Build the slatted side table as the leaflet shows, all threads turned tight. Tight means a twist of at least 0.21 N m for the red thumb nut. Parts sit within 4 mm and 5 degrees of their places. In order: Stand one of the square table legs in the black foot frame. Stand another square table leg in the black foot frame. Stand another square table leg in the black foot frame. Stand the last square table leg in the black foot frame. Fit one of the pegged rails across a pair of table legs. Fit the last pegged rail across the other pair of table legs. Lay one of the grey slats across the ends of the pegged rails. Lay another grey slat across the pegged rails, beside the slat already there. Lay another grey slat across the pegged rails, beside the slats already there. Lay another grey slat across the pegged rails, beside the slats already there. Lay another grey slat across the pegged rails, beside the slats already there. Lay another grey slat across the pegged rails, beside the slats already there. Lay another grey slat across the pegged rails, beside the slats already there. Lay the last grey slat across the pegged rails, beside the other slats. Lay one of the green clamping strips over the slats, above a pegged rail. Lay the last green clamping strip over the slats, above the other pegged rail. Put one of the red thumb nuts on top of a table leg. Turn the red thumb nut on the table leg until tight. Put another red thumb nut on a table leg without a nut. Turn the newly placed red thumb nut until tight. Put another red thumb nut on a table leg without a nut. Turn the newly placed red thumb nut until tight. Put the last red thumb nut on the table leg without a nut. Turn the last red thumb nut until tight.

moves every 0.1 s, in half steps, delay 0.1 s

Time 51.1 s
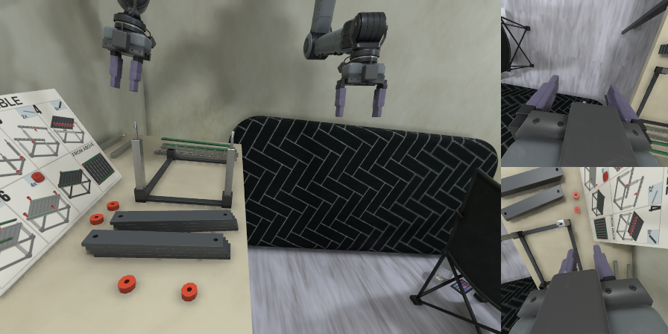C524 R420523406490597480401490500035e373444470 L577524407510597480401510498094e566474508

B496515439
B496516435
B496516436
B497515442
B497512453
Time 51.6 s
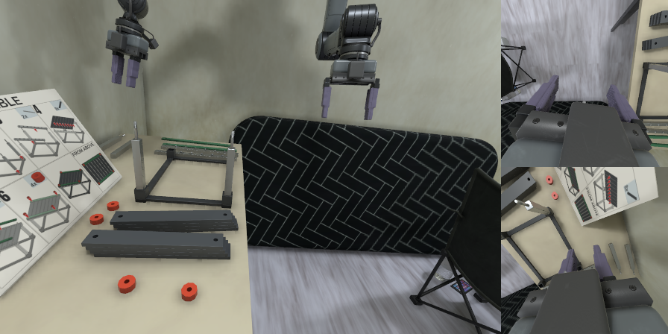C524 R409524428486598483403490523035e378444501 L562524393506597478403510521094e574474494

B498508467
L498500501 B499504484
hold
hold
hold
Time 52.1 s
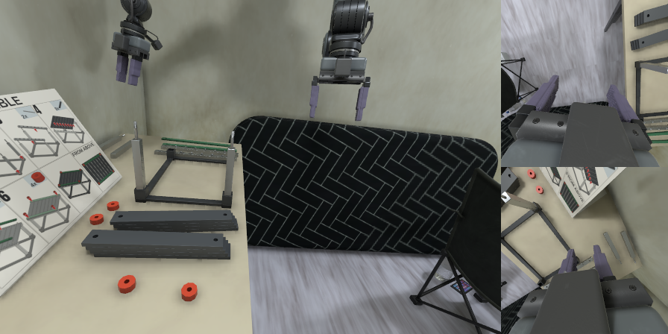C524 R406524439484597484406490533035e382444515 L554524388503597478405510531094e577474487

hold
R497506503501490502500
R494512507501478502497
R489520516502464504500
R483528521501448508500
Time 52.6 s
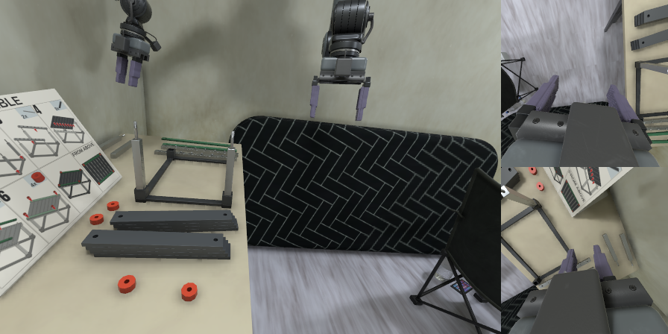C524 R405525439485597484404489525035e381443516 L554524388503597478405510531094e577474487

R481536526502432510500
R480540528503422512500
R478542529502418514500
R476542530502418514500
R477544532501418517500
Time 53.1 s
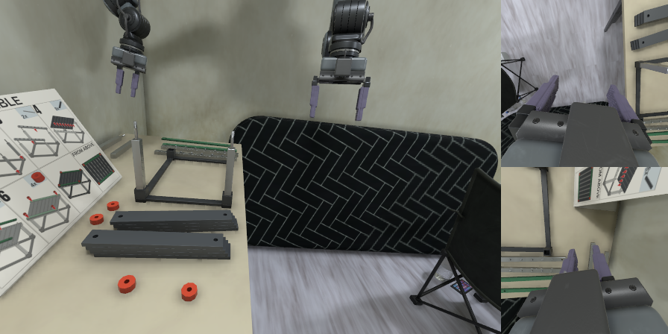C524 R400535446487597477410479463032e376434524 L554524388503597478405510531094e577474487

R479544531501420517500
R479544531500420520500
R475542528498420520500
R477542532499420522500
R479542531499420522500
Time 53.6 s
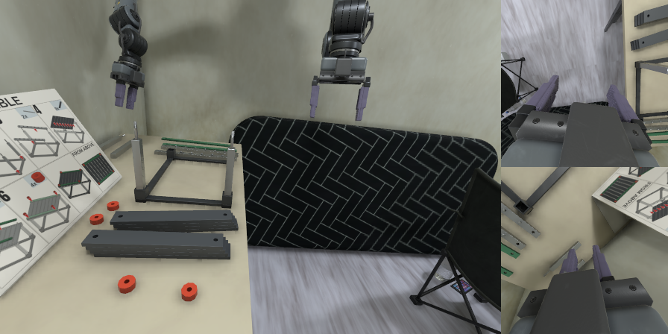C524 R393547455491595470465469412032e375430528 L554524388503597478405510531094e577474487

R479544531498420525500
R478544529496420526500
R478544529497420528500
R478542529497422528500
R479542531495424528500
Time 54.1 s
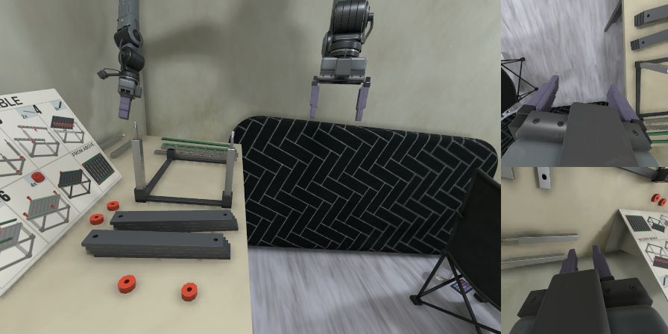C524 R387559463495592462543468416032e376431529 L554524388503597478405510531094e577474487

R477542532494424531500e508518488
R477544532495424533500
R477542527494426531500
R481538528495432528500
R484530522494444527500
